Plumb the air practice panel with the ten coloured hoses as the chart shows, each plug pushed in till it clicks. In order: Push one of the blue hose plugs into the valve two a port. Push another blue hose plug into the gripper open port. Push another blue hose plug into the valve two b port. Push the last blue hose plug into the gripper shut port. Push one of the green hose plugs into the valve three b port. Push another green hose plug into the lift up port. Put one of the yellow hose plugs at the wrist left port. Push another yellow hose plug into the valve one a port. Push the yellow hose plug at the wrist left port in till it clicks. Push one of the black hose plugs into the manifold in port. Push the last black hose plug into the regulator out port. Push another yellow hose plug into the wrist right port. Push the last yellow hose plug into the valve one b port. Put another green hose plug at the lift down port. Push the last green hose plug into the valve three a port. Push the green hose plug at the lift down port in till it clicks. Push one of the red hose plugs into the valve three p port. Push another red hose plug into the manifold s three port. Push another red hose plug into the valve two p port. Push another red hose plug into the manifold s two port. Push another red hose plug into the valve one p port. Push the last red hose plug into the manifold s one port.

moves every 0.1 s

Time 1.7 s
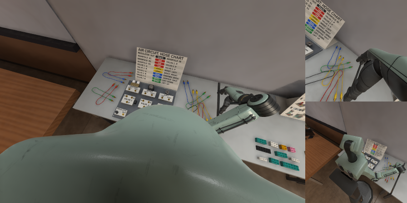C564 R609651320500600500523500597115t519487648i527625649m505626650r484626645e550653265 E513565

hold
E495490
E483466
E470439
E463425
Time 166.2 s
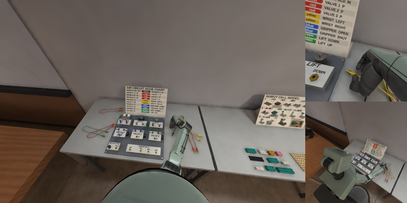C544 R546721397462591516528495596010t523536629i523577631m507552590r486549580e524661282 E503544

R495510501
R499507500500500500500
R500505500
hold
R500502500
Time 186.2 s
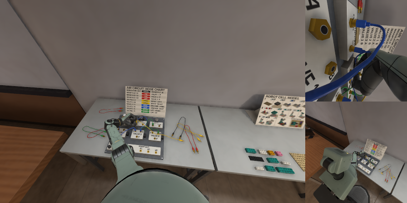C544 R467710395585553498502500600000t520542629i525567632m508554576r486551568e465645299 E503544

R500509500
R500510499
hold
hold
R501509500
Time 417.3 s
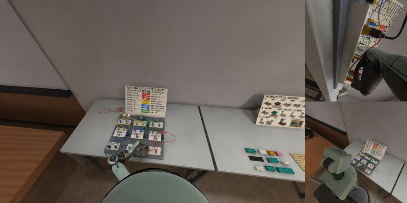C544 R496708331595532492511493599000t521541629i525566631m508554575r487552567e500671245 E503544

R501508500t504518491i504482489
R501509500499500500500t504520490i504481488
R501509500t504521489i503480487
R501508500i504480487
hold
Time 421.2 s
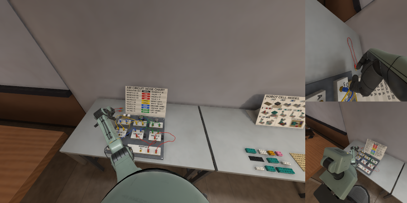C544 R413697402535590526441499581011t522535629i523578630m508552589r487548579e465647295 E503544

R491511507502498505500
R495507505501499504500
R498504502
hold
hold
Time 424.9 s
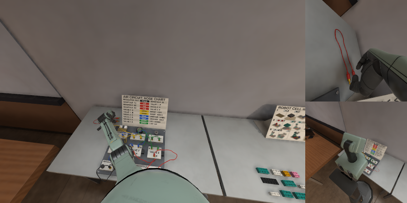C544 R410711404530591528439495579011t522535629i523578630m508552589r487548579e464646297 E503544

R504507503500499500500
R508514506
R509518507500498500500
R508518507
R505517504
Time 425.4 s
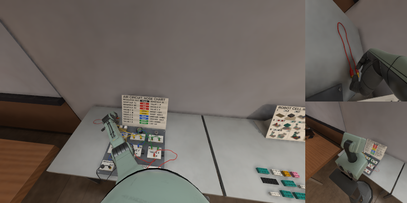C544 R414719407529591529438495578011t522535629i523578630m508552589r487548579e465644300 E503544

R502515502
R501511500
R500507500
R500504500
hold
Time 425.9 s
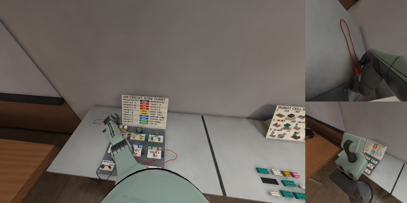C544 R414724408529591529438495578011t522535629i523578630m508552589r487548579e464642302 E503544

hold
R500500500t500501500i500499500
Rt500504500i500495500
hold
Rt500504500i500495500
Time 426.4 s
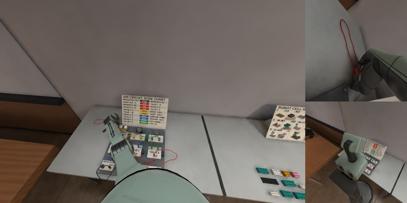C544 R414724408529591529438495578007t522538629i524574630m508552589r487548579e464642302 E503544

Ri500495500
Ri500495500
Rt500502500i500498500
Rt501501498i501497498
R500502500t502508495i502491495m500500497r500500497
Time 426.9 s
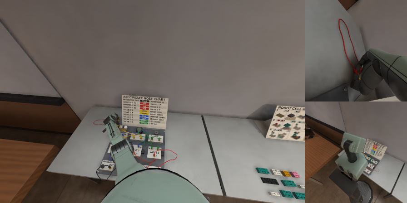C544 R414724408529591529438495578002t522540628i525569630m508552589r487548579e464642302 E503544

R500503500t502515491i503485491m500500496r500500496
R500504500t502517491i503485491
Rt502519491i503484491m500500496r500500497
Rm500500496r500500497
R501500500500500500500t503518491m500500496r500500497
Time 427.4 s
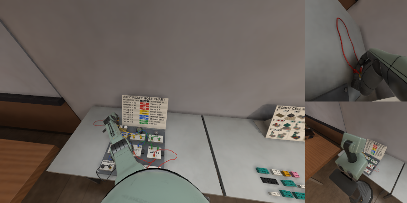C544 R414724408529591529438495578000t522541628i526568629m508553583r487548574e463641304 E503544

R501495499i502483491m500500496r500501497
R501489499m500500496r500501497
R500484500t503514493i501486492r500501497
R500483500t503509496i500491495m500500497r500501497
R500485500t503507497i500493496m500501497r500501497
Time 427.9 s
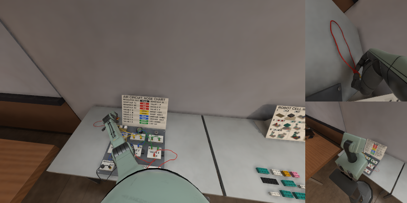C544 R414717408529591529438494578000t521541628i525568631m508553577r487550569e466644300 E503544

R500491500r500501498
R500497500r500502499
hold
hold
R498490499
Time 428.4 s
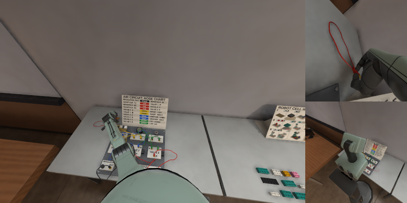C544 R414715408529591529438495578001t522541629i525568630m508554576r487552567e466645299 E503544

R494479498
R486471495
R478468492
R471462489t502509496i501492496
R466458488t503511494i502490494
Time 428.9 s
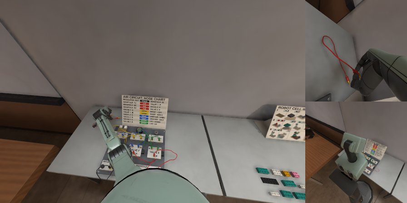C544 R403697403528591530438494578001t522541629i525568630m508554576r487552567e462645297 E503544

R463456487t503513493i502489493
R463455486t503515492i503487492
R464455486t503517491i503485491
R464455486t503516492i503486492m500501500
R465456482t502513493i500488492
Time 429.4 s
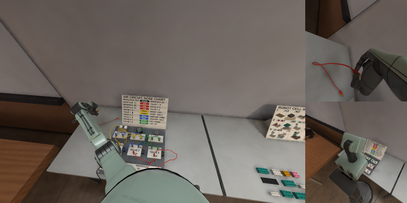C544 R383672396529591530438494578001t522541628i524567630m508554575r487552567e450636298 E503544

R469457476t503510495i501490494r500500499
R480462465t501507496i501493496m500500499
R490466455t502509495i502492495
R498471449500501500500t502511494i502490494m500499500
R502474447500502501500t502513493i502488493m500500501r500500501
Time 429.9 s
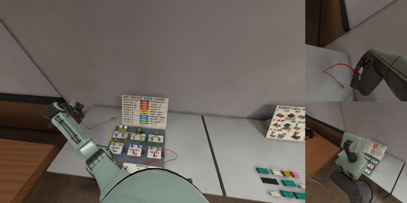C544 R375653373528591530438493578000t523541628i525567630m508554575r487552567e443637289 E503544

R503476447500505504500t502515492i502487492
R503477447500508507500t502517491i503485491
R504476447501511510500t502518491
R504475447502514513500t503519490i504483490
R504475447502517515500
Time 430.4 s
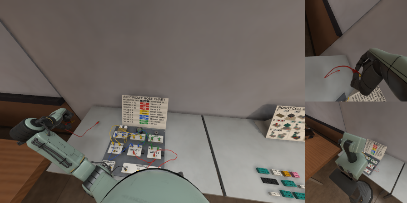C544 R376639343514595530457479588000t523542628i525567630m508554576r487552568e443646274 E503544

R504476447503519517500
R504478449503519518500
R505480452503519518500
R508485456503520519500
R512493461503520519500
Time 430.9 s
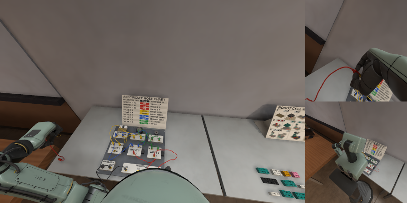C544 R378628317490593535502465594000t523542628i525567630m508554576r487552568e443650257 E503544

R520511478503520518500
R527527496504520518500
R529536508504519519500
R529539513503519519500
R528539513503519519500
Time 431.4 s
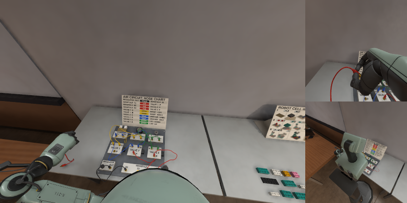C544 R390642316473584547544467584000t523542628i525567630m508554576r487552568e460661250 E503544

R527538512504519518500
R528539513504518517500
R529541514503518517500
R531543514503517517500
R532545515503516516500
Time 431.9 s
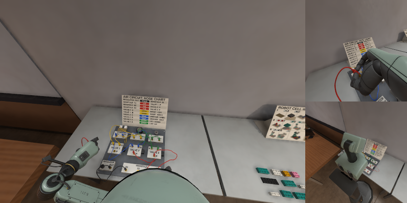C544 R406664324465570563577483561000t523542628i525567630m508554576r487552568e480668248 E503544

R532546515503515515500
R531545515502512512500
R530544514501509508500
R527540512501506505500
R522536510501503503500
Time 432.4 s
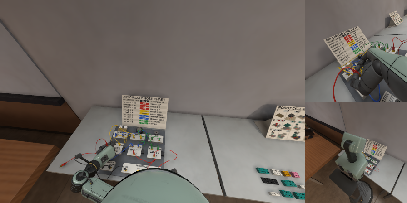C544 R424690333466559573590499543000t523542628i525567630m508554576r487552568e495671245 E503544

R517532508
R510528504
R505524502
R502519501
R501514500t502517492
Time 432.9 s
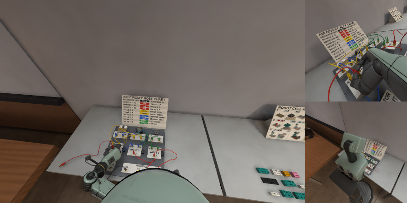C544 R428704335466559573590499543000t523542628i525567630m508554576r487552568e499671244 E503544

R500507499t501515493i503485491r500500499
R500501499499500500500t501511496i502489494m500500499
R500500500t501508497i502491495
hold
hold
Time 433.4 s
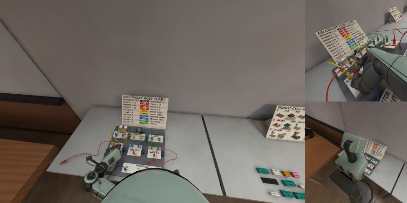C544 R428705335466560573590499543000t523541629i525567631m508554575r487552567e499671244 E503544

hold
hold
R499503501
R498506502500500499500
R498507502
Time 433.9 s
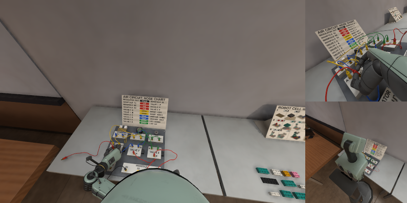C544 R427707336467560573590499543000t523541629i525567631m508554575r487552567e498671244 E503544

R499506501t501510496m500500501r500500501
R500505500
R500503500
R500503499
R501504499
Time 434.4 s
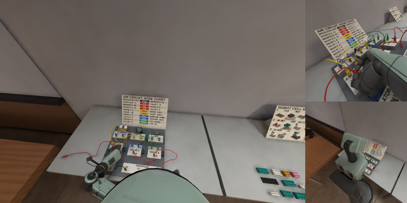C544 R427709336466560573590499543000t522542629i525567631m508554576r487552568e498671245 E503544

Rt501510495i501489494
Rt501509496i501490495
Rt501510495
R500501500t501509496
Rt501512495i502488494
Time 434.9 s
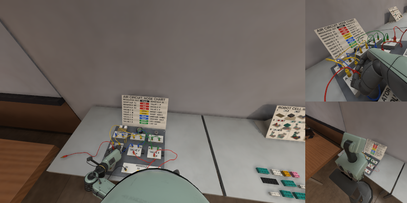C544 R427710336467560573590499543000t523541629i524567631m508554576r487552568e498671245 E503544

Rt501514494i503487493
Rt501516492i503485491
Rt502517491i503484490
Rt502519490i501482489
Rt502517491i501484490
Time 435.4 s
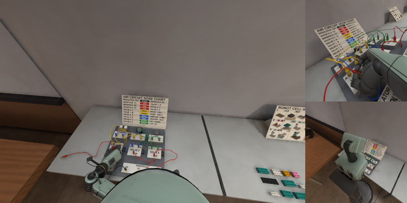C544 R427710336466560573590499543000t522542629i526566631m508554576r487552568e498671245 E503544

Rt501513494i501488493m500500499r500500499
R501500499t501510496i501490495
R502500497
R503501495i502491495
R503501494t500509496
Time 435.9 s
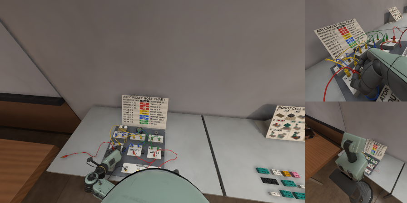C544 R428709335466560573590499543000t523541630i525567632m508554575r487552567e499671244 E503544

R503502494t500509496i501492495m500500501
R503502494r500500501
R503503495t499508496i501492496
R502503496
R502503497497500499500
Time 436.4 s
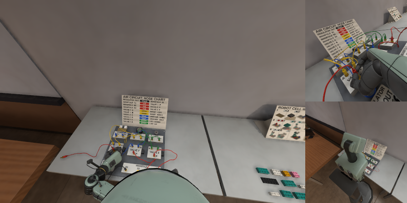C544 R429710332467560573590499543001t523540630i524567632m508554576r487552568e500671243 E503544

R501502498493500497500
R500502500490500495500
R500501501490500495500
R500501501492500496500i501492496
hold
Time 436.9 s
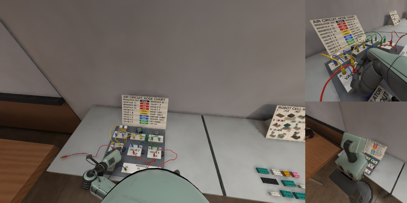C544 R429711332471573562590499543001t523540629i524567632m508554576r487552568e498671245 E503544

R500502500
hold
hold
Rt501510496i502491495m500500501
R501502499t501516492i503485491m500499502r500499502
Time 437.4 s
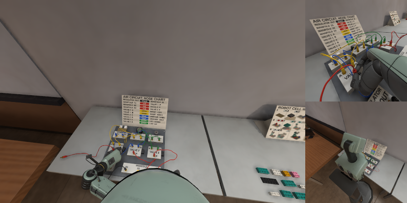C544 R429711332471573562590499543001t523540629i525567632m508554576r487552568e497671245 E503544

R501504499t502522488i504480487r500499501
R501506500i504480486m500499500
R501507500m500501499r500500499
R501509500
R501510500m500501499
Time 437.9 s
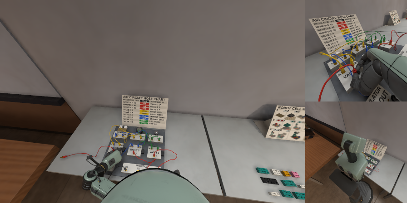C544 R429713331471573562590499543001t523540629i524567632m508554576r487551568e497671245 E503544

R500509501
hold
hold
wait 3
R500505501t502520490i504482489m500499501
R500503501t501510494i502493494m500498505r500499505
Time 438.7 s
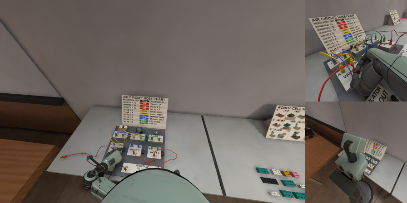C544 R429713332471573562590499543001t523540629i524567631m508554576r487551568e497671245 E503544

R500502501t499499499i499506498m500501508r500499506
R500501500t499494501i499511499m500499511r500496509
R501499499i498512500m500499509r500498508
R502497498t499494500i499507501m500498505
R503490495t500498499i500502500m500500502
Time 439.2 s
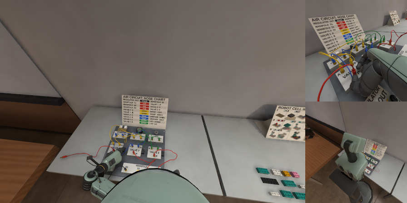C544 R430712330472573562590499543012t522534629i523579630m508552589r487548579e498671244 E503544

R502482491500499500500t500500499i500499500
R497473489500496499500
R489468489500492498500
R473468493499486497500
R458472498498480495500
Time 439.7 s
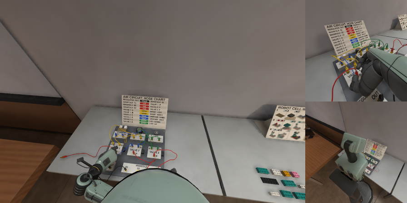C544 R421697325464575556582496558011t522535629i523578630m508552590r487548580e499671244 E503544

R449481501498476494500
R445489502498475494500
R443495503498474494500
R443499503498474494500
R443501502498474494500
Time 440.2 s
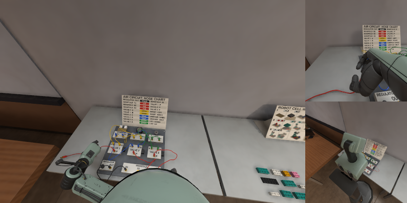C544 R390693326454583532545491589011t522535629i523578630m508552590r487548580e486670248 E503544

R443502502498474494500
R442503503498474495500
R441503503498474495500
R443508503498475495500
R446514503498477495500
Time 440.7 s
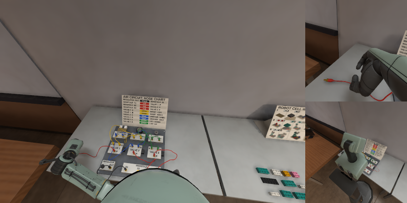C544 R358696326455589506497492600011t522535629i523578630m508552590r487548580e468664257 E503544

R454519502498481496500
R462523502498486497500
R473526501499490499500
R482527501499494500500
R491525500
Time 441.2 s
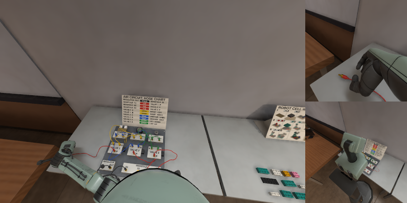C544 R341710326460591495476495597011t522535629i523578630m508552590r487548580e455656265 E503544

R496521500
R500517500
R501511500500500500500
R501505500
hold
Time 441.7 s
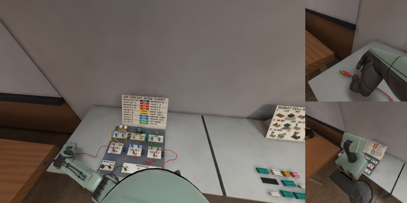C544 R341716326460591495476495597011t522535629i523578630m508552590r487548580e453655265 E503544

hold
R500501500
hold
hold
hold
R492504498
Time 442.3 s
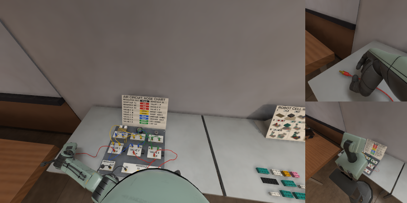C544 R340716326459591495476495597011t522535629i523578630m508552590r487548580e453655265 E503544

R484509495
R482512495
R484513496501501500500
R490512497
R496510498
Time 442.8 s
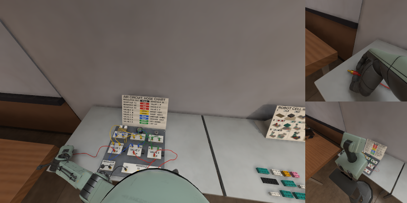C544 R333723324460591496476494597011t522535629i523578630m508552590r487548580e443648267 E503544

R500507500
R500504500
hold
R500502500
Rt500501500i500499500
Rt500504500i501495500
hold
